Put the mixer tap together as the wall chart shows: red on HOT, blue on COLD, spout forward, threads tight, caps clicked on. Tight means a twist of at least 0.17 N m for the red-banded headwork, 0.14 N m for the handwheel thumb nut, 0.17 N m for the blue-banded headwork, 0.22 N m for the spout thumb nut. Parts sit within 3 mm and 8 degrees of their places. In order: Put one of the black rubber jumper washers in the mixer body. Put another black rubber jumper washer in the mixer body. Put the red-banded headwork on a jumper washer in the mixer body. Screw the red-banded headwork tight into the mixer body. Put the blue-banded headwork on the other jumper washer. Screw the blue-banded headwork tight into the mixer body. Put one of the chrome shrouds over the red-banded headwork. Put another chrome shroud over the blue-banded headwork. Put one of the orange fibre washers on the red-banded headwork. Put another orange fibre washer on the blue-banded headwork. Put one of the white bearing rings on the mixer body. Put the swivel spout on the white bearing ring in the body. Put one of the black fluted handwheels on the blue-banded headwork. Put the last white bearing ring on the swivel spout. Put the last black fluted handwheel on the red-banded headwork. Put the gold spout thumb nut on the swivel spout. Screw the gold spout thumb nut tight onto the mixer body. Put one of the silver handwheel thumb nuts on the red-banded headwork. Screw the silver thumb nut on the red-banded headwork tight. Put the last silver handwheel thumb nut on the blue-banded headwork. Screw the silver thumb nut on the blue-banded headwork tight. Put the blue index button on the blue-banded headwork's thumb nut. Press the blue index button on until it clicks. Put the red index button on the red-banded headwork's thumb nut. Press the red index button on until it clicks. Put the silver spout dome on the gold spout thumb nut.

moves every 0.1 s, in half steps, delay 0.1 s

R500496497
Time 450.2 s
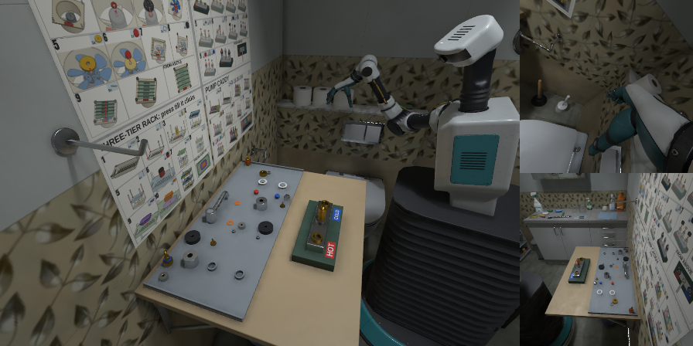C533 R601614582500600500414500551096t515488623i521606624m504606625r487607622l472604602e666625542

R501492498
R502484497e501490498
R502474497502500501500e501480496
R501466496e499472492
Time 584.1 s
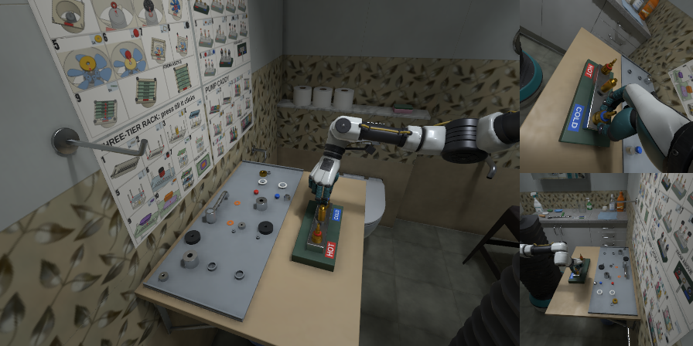C533 R552637417500600500438501422021t514528624i524564625m507564625r490540566l479539559e632579400

R502496497502584501500t504516495i499491497r500500497l501500497
R502496497500584503500t504513497i499492498r500500497l501501497
R501496496500582503500t503512497m500493498
R501496496499582502500t503510497i498493498m500494498r500500497l500500498
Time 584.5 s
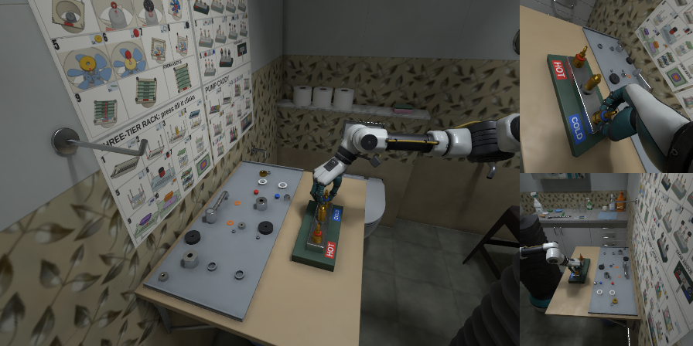C533 R552637417500600500404500471019t514529624i524564625m506563625r490540562l479540555e649581403

R501496496499582502500t503509498i499494499m500496499r500501497l500500498
R501496496502588501500t503507498i499495499l500500498
R501496496503594500500t503506499i499496499m500497499r500501498l500501498
R501498496500602500500t503505499m500497499r500501499l500501499
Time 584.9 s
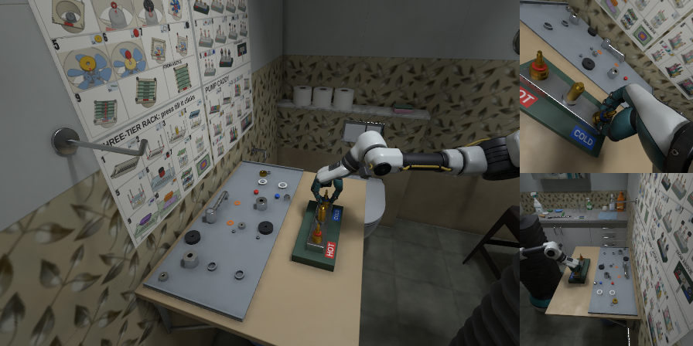C533 R553637417500600500405500533020t514529624i524564626m506563625r490540558l479540553e655589394

R500498497500608500500t503503499i499497499m500498499r500501500l500501501
R500496497501612498500r500501501l500500502
R500496497501614498500r500500502
R498498496501616498500t502507499i500495499m500497499
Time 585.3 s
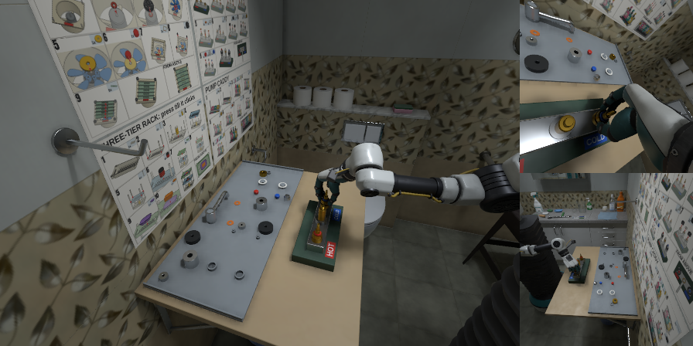C533 R553637417499600499456500590021t515528624i523564626m506563625r490542559l479541553e644598376

R498498496501616498500t502511497i499493498m500495498r499500500
R500496497501614498500t502514497i499493498r499501498l500501498
R500496497500614497500t503513497
R498496499500614497500t503511497r500501498
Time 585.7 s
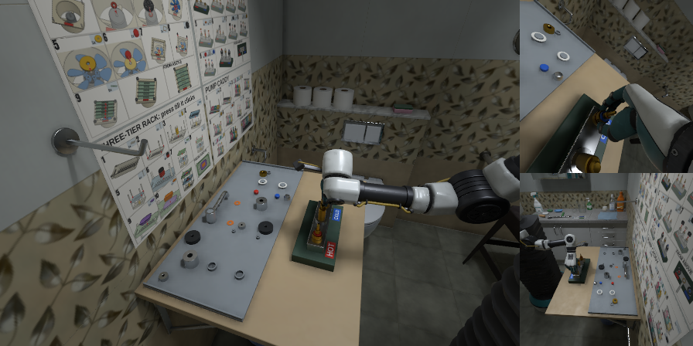C533 R553637417499600500539501592020t515528624i524563625m506562625r490542558l478541553e622596366

R500496497501606498500r500501498l500500499
R501494498501568498500t503510498i499495499m500496499
R501494498t503509498
hold
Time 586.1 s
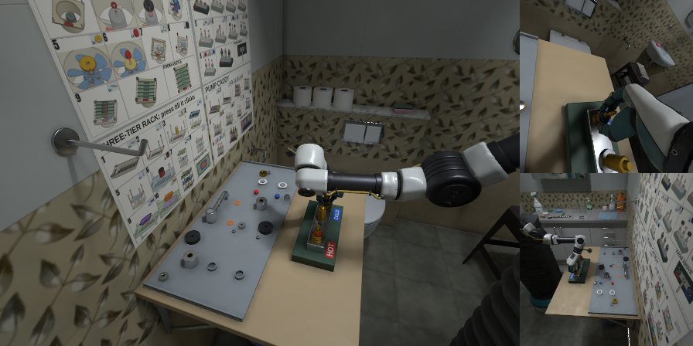C533 R552637417500600501584500554020t514528624i523564626m506563625r490543556l478541551e603584367

hold
Rt502504499i500497499m500498499
R501496498500496500500t499500500i500501500m500501500
R501496498500486500500t500498500i500502500m500503500
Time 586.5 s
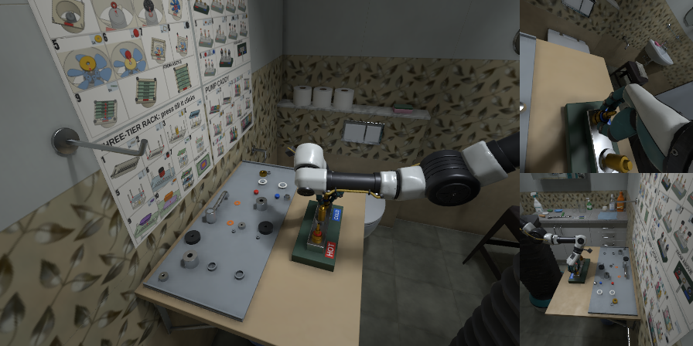C533 R552637417500600500584500554021t515528624i524564626m506563625r490543556l478541551e603583367

R501496498500472500500t500496500i500504500m500504500
R501496498500450500500t500495500i500506500m500507500r500499502l500500502
R502496497500428500500t500497500r500499504l501499504
R502498497500410500500i500503500m500503500r500499503l500499503
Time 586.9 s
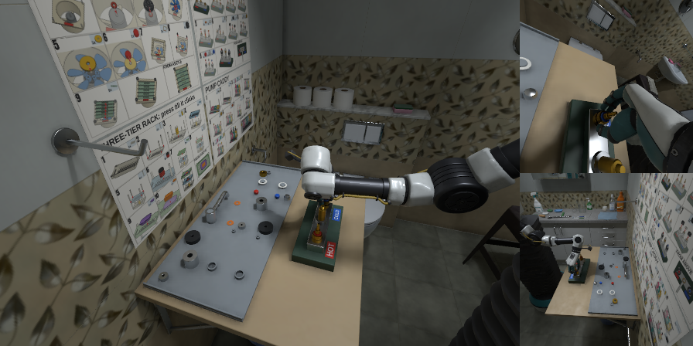C533 R552637417500600500566500575031t514523624i524569626m506569625r490542557l478541552e608588366

R502498497500394500500t501500500r500499506l501498504
R503496500502388501500r500499505
R503496500502388501500r500499505l501499503
R501496498500388500500r500500502
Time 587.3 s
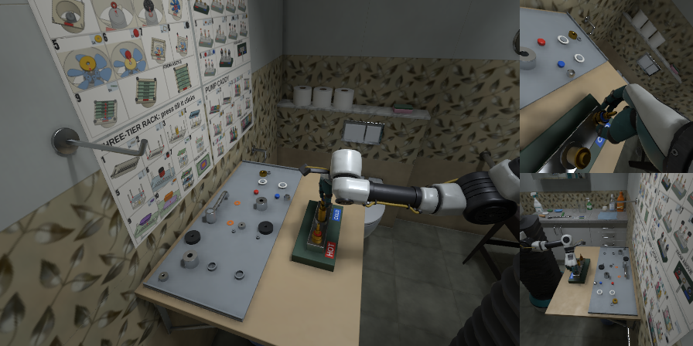C533 R552637417500600500495500600033t515523624i524571626m506570625r490541564l478539557e628598367

R501496498500386500500r500500502l500500502
R500498497499388502500
R500498497499388502500
R500496497499396502500
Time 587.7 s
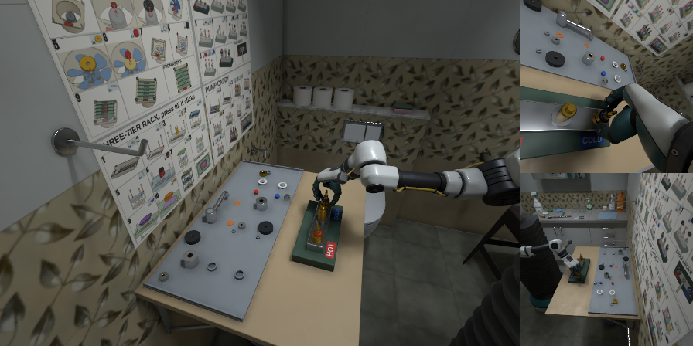C533 R553637417501600501422500563033t515523624i524571626m506570625r490540566l478539559e648597380

R501496498499406502500
R500496500499412502500
R500496500497416500500
R497496500498420499500
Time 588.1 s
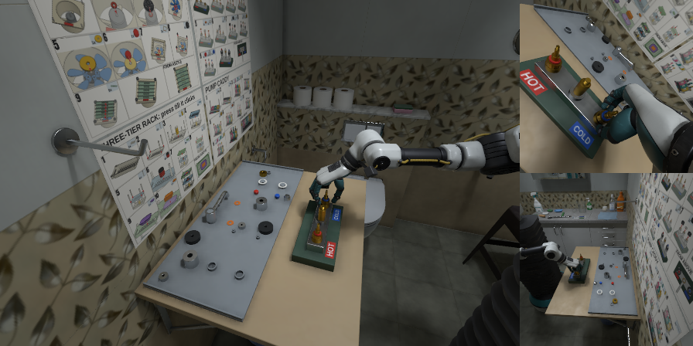C533 R553637417500600502400500498033t515523624i524571626m506570625r490541566l478539559e655587397

R500496500498420499500
R500496500498418499500
R499494502498416499500
R498494499498410499500
